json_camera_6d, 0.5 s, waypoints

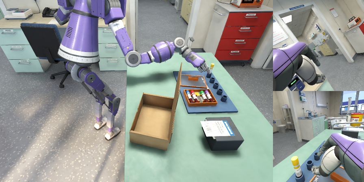R 416 -129 967, 67 57 48, 22 46 -86, 19, tips 15 23 124, 15 70 125, 7 44 74, -10 40 66. L -263 -797 1519, 32 31 90, -45 88 -15, 16, tips 15 -25 124, 15 -68 126, 6 -43 75, -10 -40 66. Base. Camera 626, 0 -76 -65
{"right": {"position": [0.416, -0.129, 0.967], "rotation": [0.711, -0.679, -0.182, 0.221, 0.462, -0.859], "gripper": 0.019, "thumb": [0.015, 0.023, 0.124], "index": [0.015, 0.070, 0.125], "middle": [0.007, 0.044, 0.074], "ring": [-0.010, 0.040, 0.066]}, "left": {"position": [-0.263, -0.797, 1.519], "rotation": [0.838, 0.353, -0.417, -0.446, 0.883, -0.147], "gripper": 0.016, "thumb": [0.015, -0.025, 0.124], "index": [0.015, -0.068, 0.126], "middle": [0.006, -0.043, 0.075], "ring": [-0.010, -0.040, 0.066]}, "base": [0.000, 0.000, 0.000]}

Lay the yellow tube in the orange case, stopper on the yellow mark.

{"right": {"position": [0.461, -0.130, 1.010], "rotation": [0.614, -0.614, -0.496, 0.035, 0.650, -0.759], "gripper": 0.015, "thumb": [0.015, 0.026, 0.124], "index": [0.015, 0.067, 0.125], "middle": [0.006, 0.044, 0.074], "ring": [-0.010, 0.040, 0.065]}, "left": {"position": [-0.263, -0.797, 1.519], "rotation": [0.837, 0.353, -0.417, -0.446, 0.883, -0.147], "gripper": 0.016, "thumb": [0.015, -0.025, 0.124], "index": [0.015, -0.068, 0.126], "middle": [0.006, -0.043, 0.075], "ring": [-0.010, -0.040, 0.066]}, "base": [0.000, 0.000, 0.000]}
